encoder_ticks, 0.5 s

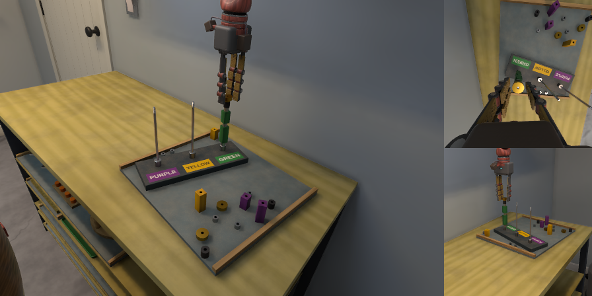R joints 17 38 21 62 0 59 82, 732 -215 218, 0 -1 -100, -99 16 0, 37. Torso joints 323. Base. Camera 107 -547 496, 74 40 -54, 51 -85 8
2241,2477,2284,2752,2044,2724,2985,37,323,0,0,2048

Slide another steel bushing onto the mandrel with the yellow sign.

2243,2472,2283,2755,2046,2724,2309,37,323,0,0,2048
